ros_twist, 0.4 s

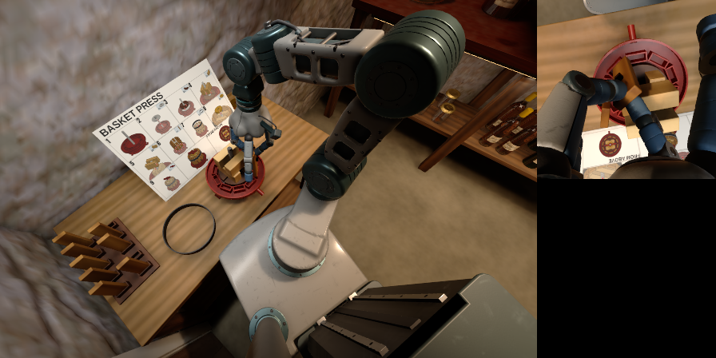R 346 -31 201, -10 7 -99, 58 81 0, 5, tips 0 -12 156, 97 0 156, 0 12 157, -97 0 155. Base. Camera -5 129 738, 40 -25 -88, -52 -85 0

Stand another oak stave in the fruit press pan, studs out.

twist: {linear: {x: 0.012, y: -0.010, z: -0.012}, angular: {x: 0.00, y: 0.00, z: 0.00}}
gripper: {position: 0.000}
thumb: {thumb_x: 0.000, thumb_y: 0.000, thumb_z: 0.000}
index: {index_x: 0.000, index_y: 0.000, index_z: 0.000}
middle: {middle_x: 0.000, middle_y: 0.000, middle_z: 0.000}
ring: {ring_x: 0.000, ring_y: 0.000, ring_z: 0.000}
cmd_vel: {linear: {x: 0.000, y: 0.000}, angular: {z: 0.000}}
